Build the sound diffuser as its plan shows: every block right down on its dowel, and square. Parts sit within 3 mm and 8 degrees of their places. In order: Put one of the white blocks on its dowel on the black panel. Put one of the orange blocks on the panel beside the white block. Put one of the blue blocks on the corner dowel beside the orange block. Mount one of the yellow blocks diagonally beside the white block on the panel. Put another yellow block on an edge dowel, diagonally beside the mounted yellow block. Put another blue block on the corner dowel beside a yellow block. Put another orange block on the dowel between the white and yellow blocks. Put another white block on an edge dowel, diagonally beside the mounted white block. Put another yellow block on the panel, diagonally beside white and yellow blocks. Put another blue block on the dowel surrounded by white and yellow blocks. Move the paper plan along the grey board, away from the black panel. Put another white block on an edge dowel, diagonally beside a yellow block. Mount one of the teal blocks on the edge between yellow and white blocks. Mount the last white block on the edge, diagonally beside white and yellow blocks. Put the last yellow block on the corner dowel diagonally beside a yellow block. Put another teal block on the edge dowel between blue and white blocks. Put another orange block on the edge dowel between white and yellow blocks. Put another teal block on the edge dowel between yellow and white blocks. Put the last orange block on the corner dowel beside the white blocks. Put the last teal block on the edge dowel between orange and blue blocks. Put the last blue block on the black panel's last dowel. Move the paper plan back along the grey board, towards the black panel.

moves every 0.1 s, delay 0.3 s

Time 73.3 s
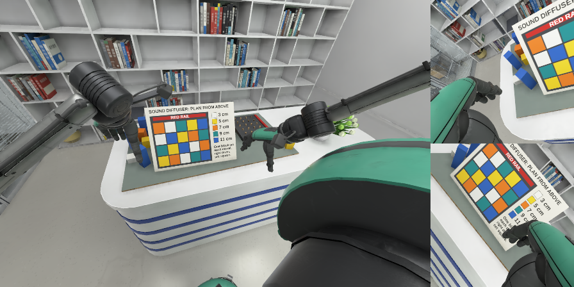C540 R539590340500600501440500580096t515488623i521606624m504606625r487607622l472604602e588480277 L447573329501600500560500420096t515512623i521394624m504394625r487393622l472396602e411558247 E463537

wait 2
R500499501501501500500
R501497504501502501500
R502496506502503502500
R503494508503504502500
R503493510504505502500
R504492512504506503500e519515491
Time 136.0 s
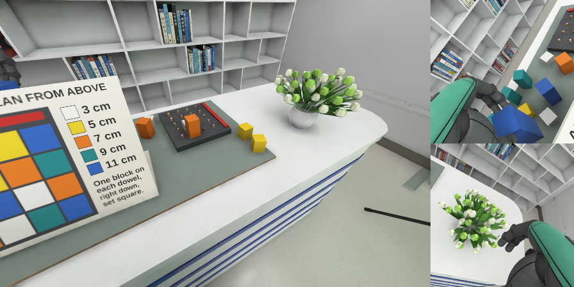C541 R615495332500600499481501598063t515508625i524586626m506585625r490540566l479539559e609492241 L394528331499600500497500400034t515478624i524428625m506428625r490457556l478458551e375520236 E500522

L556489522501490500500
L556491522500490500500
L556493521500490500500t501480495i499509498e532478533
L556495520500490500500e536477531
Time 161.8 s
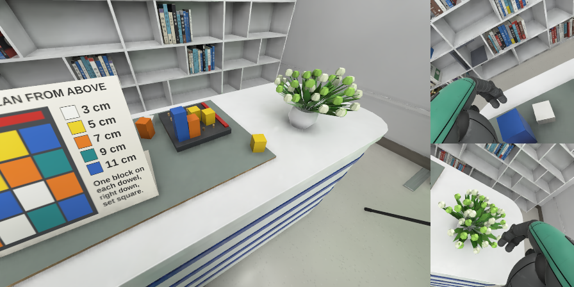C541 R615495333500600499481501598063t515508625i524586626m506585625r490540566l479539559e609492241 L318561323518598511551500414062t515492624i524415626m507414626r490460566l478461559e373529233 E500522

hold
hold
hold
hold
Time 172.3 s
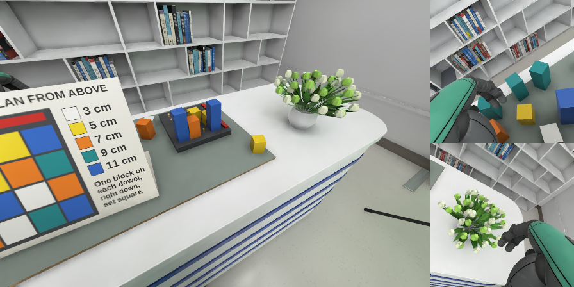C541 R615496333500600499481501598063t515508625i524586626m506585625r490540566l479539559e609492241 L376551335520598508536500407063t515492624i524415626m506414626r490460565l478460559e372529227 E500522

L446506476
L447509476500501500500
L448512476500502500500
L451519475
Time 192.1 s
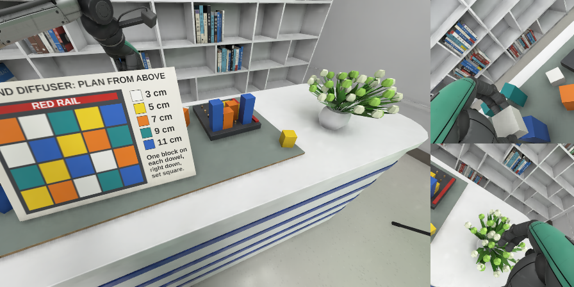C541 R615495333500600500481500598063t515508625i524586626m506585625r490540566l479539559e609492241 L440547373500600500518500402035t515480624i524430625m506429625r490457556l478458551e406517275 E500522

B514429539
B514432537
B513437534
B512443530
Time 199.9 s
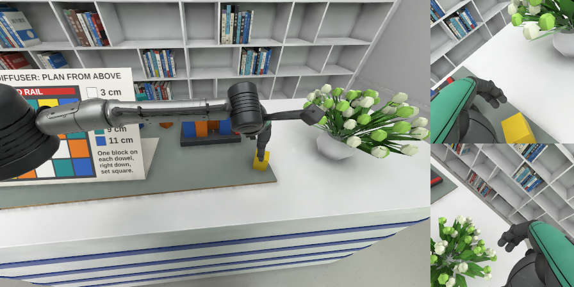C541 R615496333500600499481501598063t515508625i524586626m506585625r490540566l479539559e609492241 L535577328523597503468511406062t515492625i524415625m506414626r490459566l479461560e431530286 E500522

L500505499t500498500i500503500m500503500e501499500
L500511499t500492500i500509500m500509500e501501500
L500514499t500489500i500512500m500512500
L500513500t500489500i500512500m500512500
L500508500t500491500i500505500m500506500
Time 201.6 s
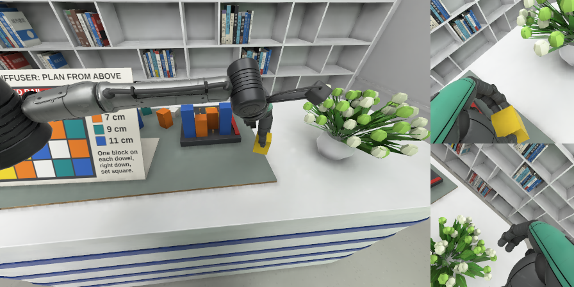C541 R615495333500600499481501598063t515508625i524586626m506585625r490540566l479539559e609492241 L533561333523597504472511404034t515479624i524430625m506430625r490460560l479461555e431521285 E500522

L475475546500493500500t501492499i500504500m500504499e507494500
L472483548500492500500t501489498i499505499r500499499l500499499e507497500
L468489548500492500500t501483497i499508499m499507498e506499500
L464495546501492500500i499508498r500499499l500499499e504502501
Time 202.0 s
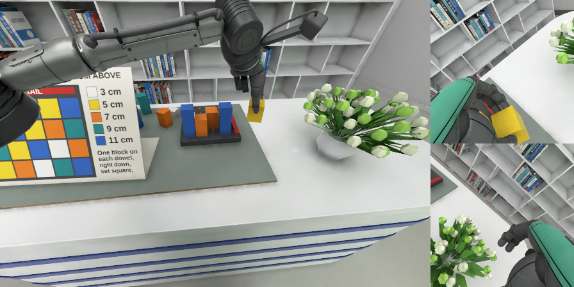C541 R615495333500600499481501598063t515508625i524586626m506585625r490540566l479539559e609492241 L526546348522597505481509402035t515480624i524430625m507430625r490459557l479460552e434516285 E500522

L462500544501492500500t501481496i499509498m499509497r500499499l500499499e503504501
L460507542501492500500t501483497e503507502
L459513540500491500500e505508502
L459520538500491500500t502484497m500508498e506510503
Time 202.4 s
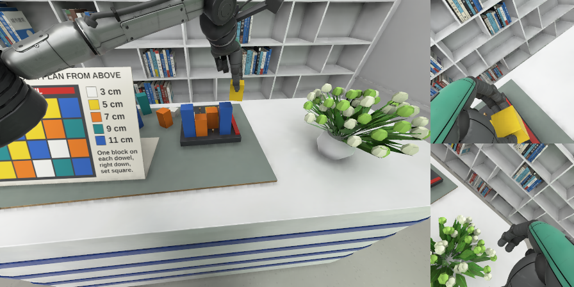C541 R615495333500600500481500598063t515508625i524586626m506585625r490540566l479539559e609492241 L511542370521597507492509401035t515480624i524430626m506430625r490458556l478459551e436517285 E500522

L461525535500492501500t502485497i499508498e508511502
L465529530501493501500t501486497m500507498
L470528525501493500500i500507498
L479525517501495500500t501487498i500506499
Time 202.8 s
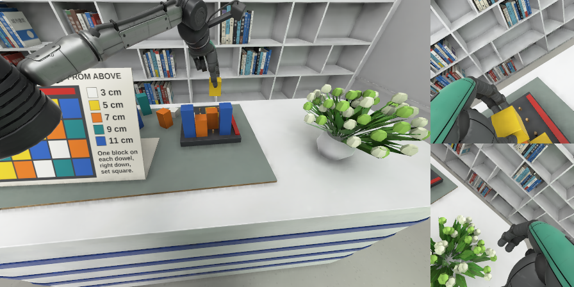C541 R615496333500600499481501598063t515508625i524586626m506585625r490540566l479539559e609492241 L495550385521598508504508400035t515480624i524430625m506430625r490457556l478458551e439521286 E500522

L487520510500497500500t501486498
L494511505t501484497i499507499
L499504502501499500500
Lt501486497
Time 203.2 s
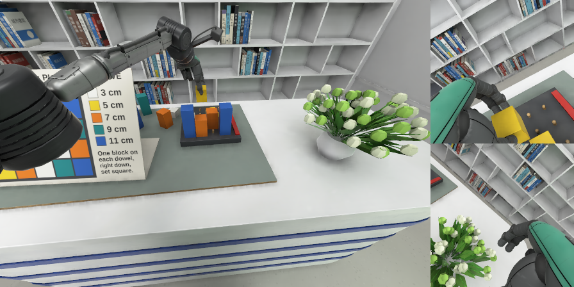C541 R615496333500600499481501598063t515508625i524586626m506585625r490540566l479539559e609492241 L486559393520598510510508401035t515480624i524430625m506430625r490457556l478458551e441526287 E500522

L500499499t501487498i499506499m500506499
Lt501488498
Lt501489498m500505499
L500500500499500500500t501490498i500505499
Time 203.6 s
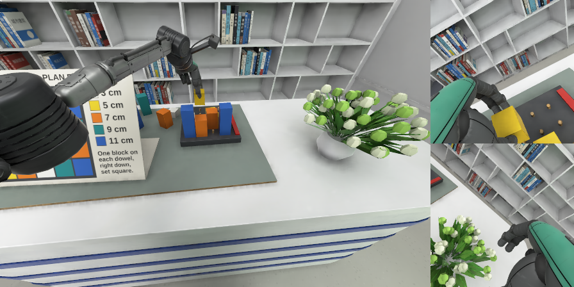C541 R615496333500600499481501598063t515508625i524586626m506585625r490540566l479539559e609492241 L485561394520597511511509401035t515480625i524430626m506430625r490457556l478458551e441526287 E500522

L499502501498500499500t501491499
L499508501m499504499
L499516501
L499521500
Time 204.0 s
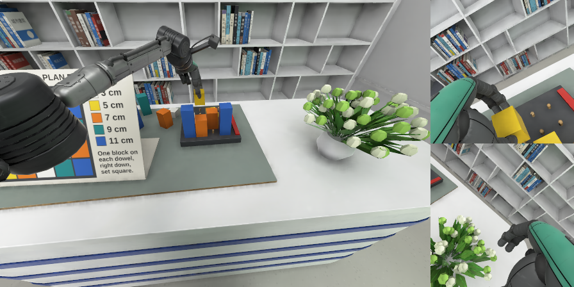C541 R615496333500600499481501598063t515508625i524586626m506585625r490540566l479539559e609492241 L485561394520597510512507401036t515481624i524430626m507430626r490457556l478458551e443526287 E500522

L499522500i499504499l500500501
L500520500
L500517499t501492499r500500501l501500501
L500514499i500504499
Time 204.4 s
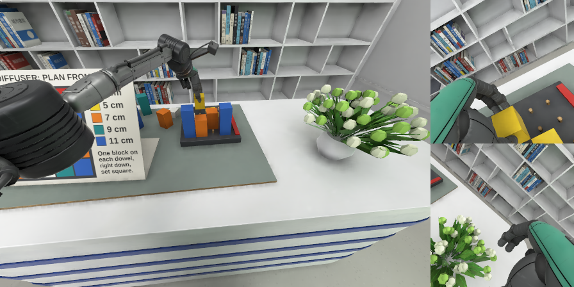C541 R615496333500600499481501598063t515508625i524586626m506585625r490540566l479539559e609492241 L484569394521597509512507401036t515481625i524430626m506430626r490457556l478458551e442530287 E500522

L500511500t500491498
L500508500t500490498
L500504500t500489498i500505499m500505498
Lt501486498i499507499m500506498r499500499
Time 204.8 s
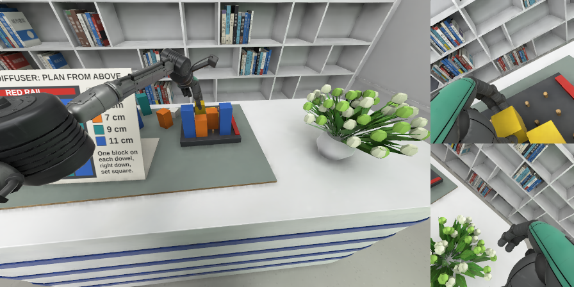C541 R615496333500600499481501598063t515508625i524586626m506585625r490540566l479539559e609492241 L485575394521597509512507401036t515481625i524430625m506430626r490458557l479458552e441533288 E500522

Lt501484497m500507498l500500499
Li499508499
Lt501485497i499507498r500499499
Lt501487497
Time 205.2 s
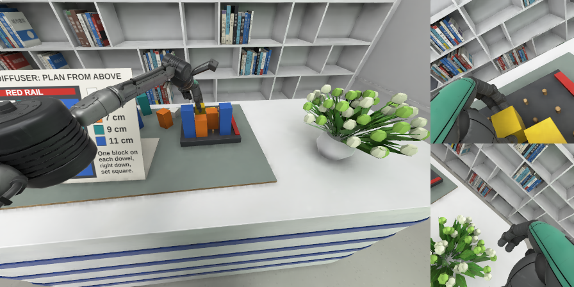C541 R615496333500600499481501598063t515508625i524586626m506585625r490540566l479539559e609492241 L485576394521597509512507401035t515480624i524430626m506430626r490458556l478458551e441534288 E500522

Lt500493499i500503499m500503499
L500499499t500499500i500500501m500500501r500501500
L500498499t500501500i500499500m500499500
Lt500501500i500499500m500498500
Lt500502500i500498500m500498499
L500498500t500502500i500497500m500497500
L499492499t500507500i500490500m500491500r500502502l501502502
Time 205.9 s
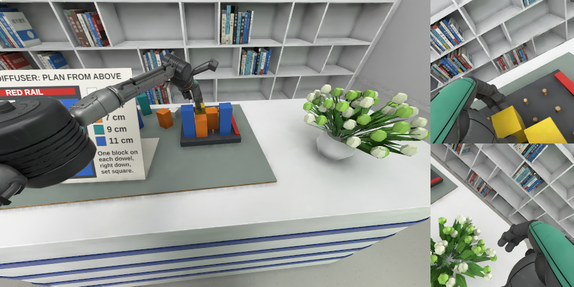C541 R615496333500600499481501598063t515508625i524586626m506585625r490540566l479539559e609492241 L485576394521597509512507401039t515482624i524429626m506428626r490458556l478458551e441534288 E500522

L497483498t500511500i500487500m500487500r500501506l501502505
L493470495500499500500t500507500r500501505l500501504
L488459491499497500500r500500504l500501503e482478496
L482451487499496500500l500500502
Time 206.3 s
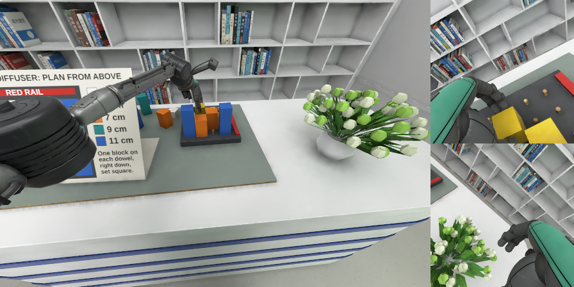C541 R615496333500600499481501598063t515508625i524586626m506585625r490540566l479539559e609492241 L484573394521597509512507401054t515489625i524419626m506420626r490459558l479460553e440532287 E500522

L476450484499496500500r500500502
L472451484499496500500r500500502l501500502
L467453485499495500500r500500502l501501502
L464456486499495499500r500500502l500500502
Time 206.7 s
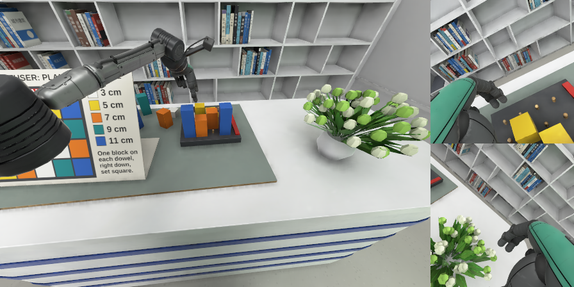C541 R615496333500600499481501598063t515508625i524586626m506585625r490540566l479539559e609492241 L477555390520597510516507402063t515492624i524414626m506414626r490459562l478461557e431523286 E500522

L460459487499495499500r500500502e478481490
L457462488499495500500l500500501e480482489
L454465489499495500500e480485487
L452469489499495500500
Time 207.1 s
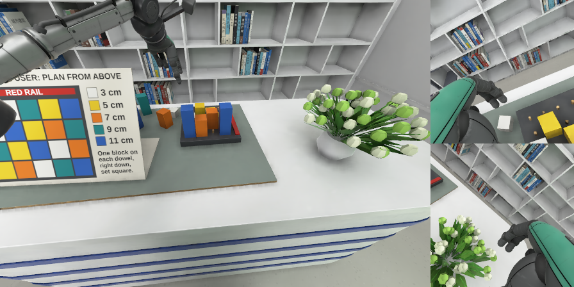C541 R615496333500600499481501598063t515508625i524586626m506585625r490540566l479539559e609492241 L463537384520597511523506403063t515492624i524414626m506414626r490460565l478461559e421516282 E500522

L449473489499495500500
L448475490499495500500
L446478490499495500500
L446480489499496500500
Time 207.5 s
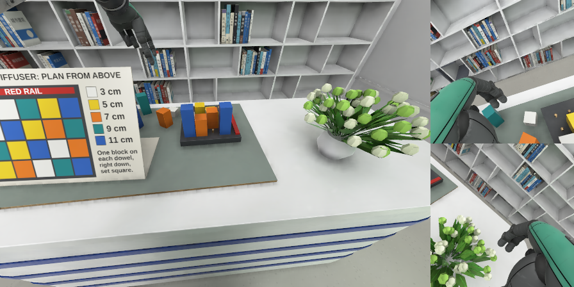C541 R615495333500600499481501598063t515508625i524586626m506585625r490540566l479539559e609492241 L447525380519597511529505405063t515492624i524414626m506414626r490460566l479461559e413511277 E500522

L446482489500496500500e485493488
L446483487500496500500e485492487
L445486484499495500500
L446488481499495500500
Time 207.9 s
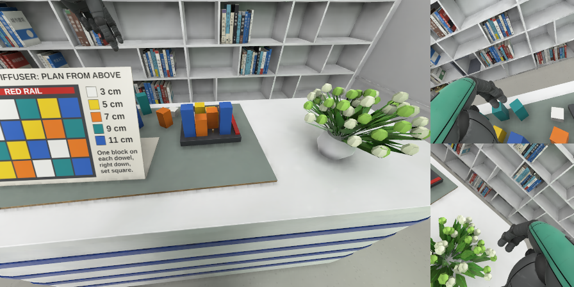C541 R615495333500600499481501598063t515508625i524586626m506585625r490540566l479539559e609492241 L422516376519598511536504407063t515492624i524414626m506414626r490460566l479461559e407509272 E500522

L447491479499495500500
L448493476500495500500
L448495473500495500500
L450497470500496500500
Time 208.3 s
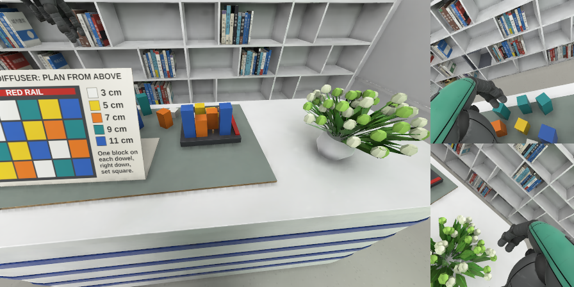C541 R615496333500600499481501598063t515508625i524586626m506585625r490540566l479539559e609492241 L403512370519598512541503409063t515492624i524414626m506414626r490460566l479461559e400508267 E500522

L451499468499496500500e478503477
L453502466499496500500
L453503465499495500500
L454505465499495500500
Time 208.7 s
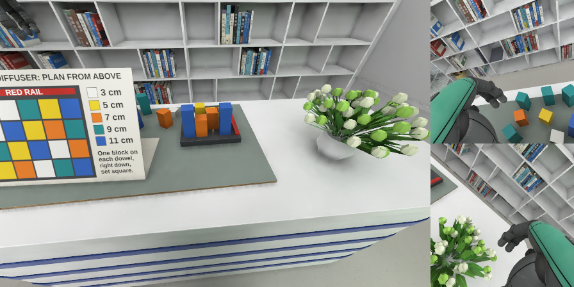C541 R615496333500600499481501598063t515508625i524586626m506585625r490540566l479539559e609492241 L382510359518598513547503412063t515492624i524414626m506414626r490460566l479461559e390510258 E500522

L454508465499495500500
L455513466499496500500
L456518467499495500500
L458524469499495500500
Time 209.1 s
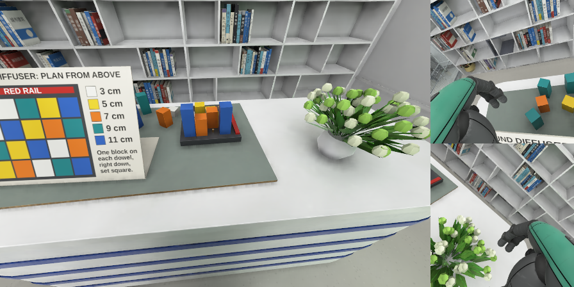C541 R615495333500600499481500598063t515508625i524586626m506585625r490540566l479539559e609492241 L363511345517598513553502415063t515492624i524414626m506414626r490460566l479461559e382513248 E500522

L461530471499495500500
L465537474499495500500
L469543478499494499500
L476548484500494499500
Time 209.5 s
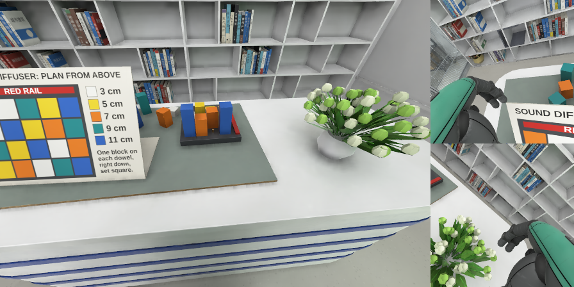C541 R615495333500600499481501598063t515508625i524586626m506585625r490540566l479539559e609492241 L344521331516598513559501420063t515492624i524414626m506414626r490460566l479461559e376520238 E500522

L483553491500495500500
L489554497500496500500
L494551501499497500500
L497543502500497500500
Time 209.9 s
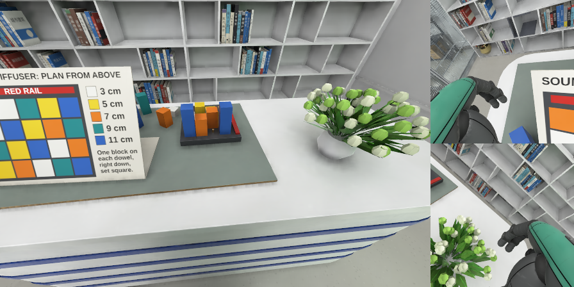C541 R615495333500600499481501598063t515508625i524586626m506585625r490540566l479539559e609492241 L333540325516598514565500424063t515492624i524414626m506414626r490460566l479461559e372528227 E500522

L499533501500498500500
L499522500
hold
L500502500
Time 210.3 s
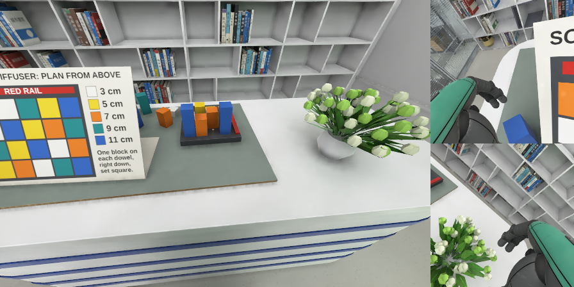C541 R615495333500600499481501598063t515508625i524586626m506585625r490540566l479539559e609492241 L331557325515598514568500427063t515492624i524414626m506414626r490460566l479461559e371531223 E500522

hold
hold
L500506500t500495500i500504500m500506500
L499512501t500489500i500509500m500511500
L499515501t500489500i500510500m500512500
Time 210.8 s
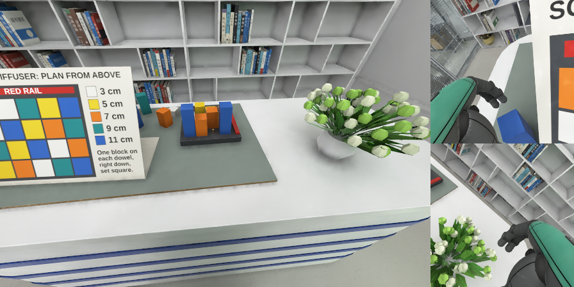C541 R615495333500600499481501598063t515508625i524586626m506585625r490540566l479539559e609492241 L331561325515598514568500427063t515492624i524414626m506414626r490460566l479461559e371532222 E500522

L500513500t500490500i500511500
L501508500t500497500i500506500m500506500
Lt500497500i500505500
L500500500t501494499i499505499m500504499
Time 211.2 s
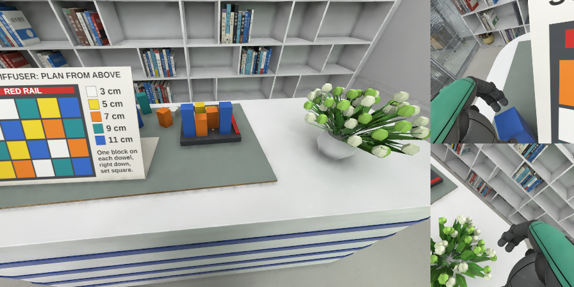C541 R615495333500600499481501598063t515508625i524586626m506585625r490540566l479539559e609492241 L331565326515598514568500427043t515482625i524423626m506425626r490460566l479461559e371532222 E500522

L500498500500501500500t502477494i499512497m500510496r500500498l500499498
L500488499t504465488i498518495m500516494r500500497l501500497
L499473499t503470491i498515496m500513495l501499497
L499457498500501500500t502473492i498515496m499514495r500500497l501499497
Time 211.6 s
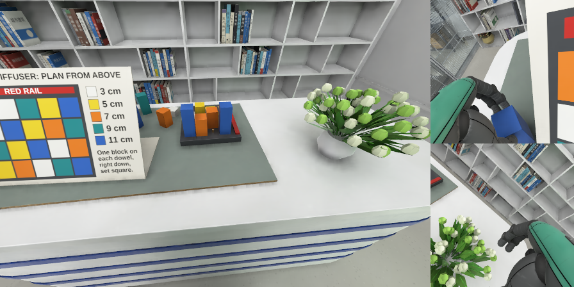C541 R615495333500600499481501598063t515508625i524586626m506585625r490540566l479539559e609492241 L331567326515598514568500427035t515479624i524429626m506429625r490460565l478461559e371532222 E500522

L499446497t502477494i499513497m499512496r500500497
L500441496500502500500t501482495i499511497m499510497l500500498
L500440497500502500500t501486497i499509498m500508498r500500497l500500498
L504440499500503500500t501489498i499507499m500506499l500500498
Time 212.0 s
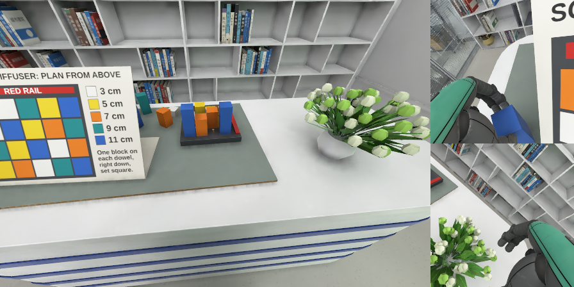C541 R615495333500600499481501598063t515508625i524586626m506585625r490540566l479539559e609492241 L331552325516598514567500426034t515478624i524429626m506429625r490459561l479460555e371530225 E500522

L509440502500503500500t501489498i499506499m500505499r500499497l500499498
L516442506500503500500l500499498e513473526
L523445510500504500500t501489498
L530448513500504501500r500499499l500499499
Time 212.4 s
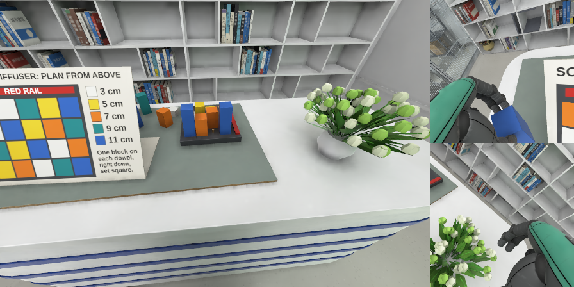C541 R615495333500600499481501598063t515508625i524586626m506585625r490540566l479539559e609492241 L332528324516598514564500424035t515480624i524429626m506429626r490459558l479460553e374524234 E500522

L536454516500505501500
L541461518499505500500t501488498r499499499
L545466520499505500500m500506498r499499499
L549472522500505500500
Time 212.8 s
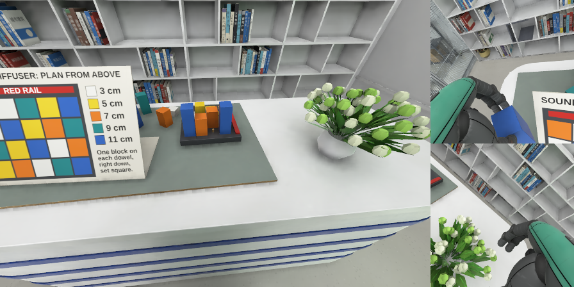C541 R615495332500600499481501598063t515508625i524586626m506585625r490540566l479539559e609492241 L341509328517598513561500421035t515480624i524429626m506429626r490458557l478458551e380513244 E500522

L551476522500505500500
L552481522500505500500t502487498
L550484521500505500500e517488513
L533491514
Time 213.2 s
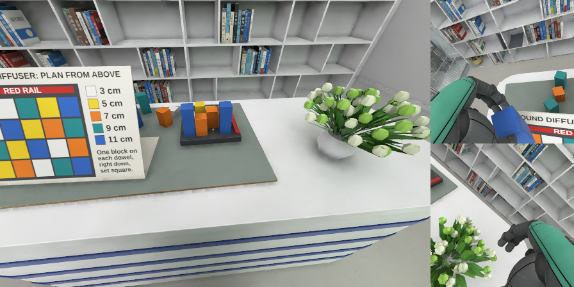C541 R615495332500600499481501598063t515508625i524586626m506585625r490540566l479539559e609492241 L360497336517598511555500416035t515480624i524429626m506429626r490457556l478458551e388505253 E500522

L513496505
hold
hold
Lt500488498
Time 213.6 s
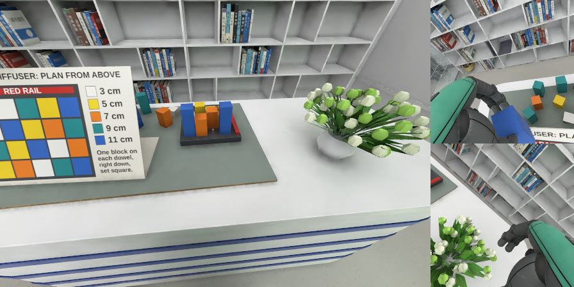C541 R615495333500600499481501598063t515508625i524586626m506585625r490540566l479539559e609492241 L377491343518598510550500414035t515480625i524429626m506429625r490457556l478458551e393502256 E500522

L512497504501501500500
L532494513500503500500
L550492520500504500500
L557492522500505500500
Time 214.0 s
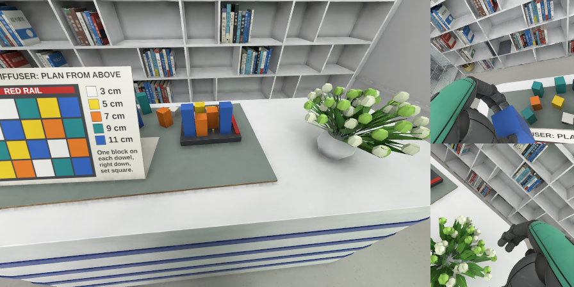C541 R615495333500600499481501598063t515508625i524586626m506585625r490540566l479539559e609492241 L377492343518598510551499414035t515480625i524429626m506429625r490457556l478458551e393502257 E500522

L557495521500505500500
L557497519500505500500
L557500518500505500500e521495513
L557502517500505500500
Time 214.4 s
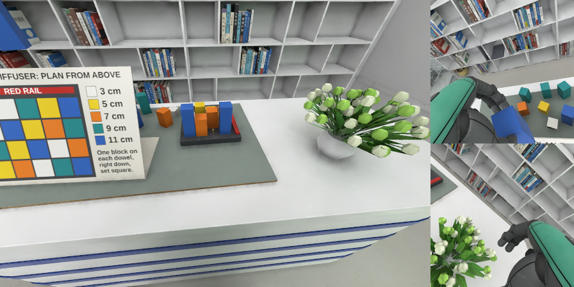C541 R615495333500600499481501598063t515508625i524586626m506585625r490540566l479539559e609492241 L396489351519598509545500411035t515480625i524429626m506429625r490457556l478458551e401500263 E500522

L557505516500505500500
L558508515501505499500
L557511514501505499500
L556513513500506500500
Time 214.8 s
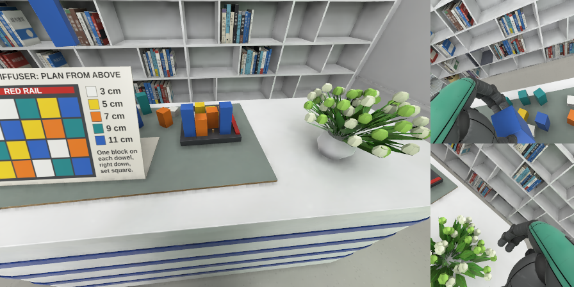C541 R615495333500600499481501598063t515508625i524586626m506585625r490540566l479539559e609492241 L419490358519598507539499408035t515480625i524429626m506429625r490457556l478458551e410498269 E500522

L555517514500506500500e522503513
L554520515500506500500e522504511
L550526516500505500500
L547531518500506500500
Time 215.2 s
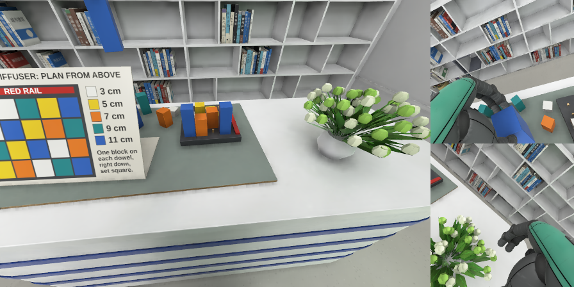C541 R615495333500600499481501598063t515508625i524586626m506585625r490540566l479539559e609492241 L442495364519598506532499405035t515480625i524429626m506429625r490457556l478458551e418500274 E500522

L541537519500505499500
L537541520500505499500
L533544520501505500500
L533545520501506500500
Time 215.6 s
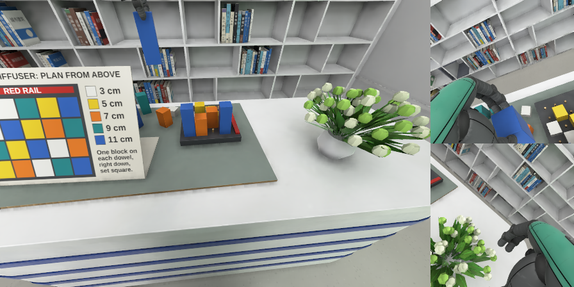C541 R615495332500600499481501598063t515508625i524586626m506585625r490540566l479539559e609492241 L462506370520598504524499403035t515480625i524429626m506429625r490457556l478458551e427505279 E500522

L532544519501506500500
L530542517500505500500
L524536513500504500500e517513504
L517529509
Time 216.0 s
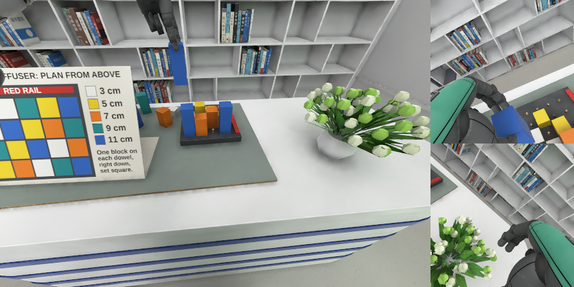C541 R615495332500600499481501598063t515508625i524586626m506585625r490540566l479539559e609492241 L476525378521598502517499401035t515480625i524429626m506429625r490457556l478458551e434513284 E500522

L509518505501501499500
L504508501
L501501500
hold
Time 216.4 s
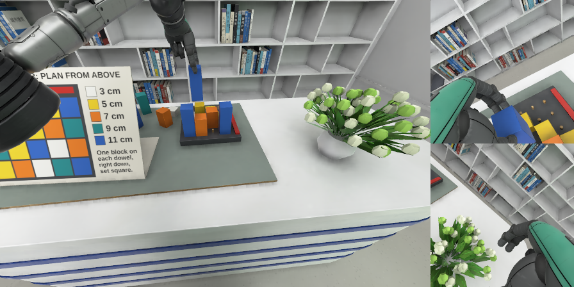C541 R615495333500600499481501598063t515508625i524586626m506585625r490540566l479539559e609492241 L486540383521598501512499401035t515480625i524429626m506429625r490457556l478458551e440518286 E500522

hold
L499501499500500501500
L498505499499500501500
L498515499
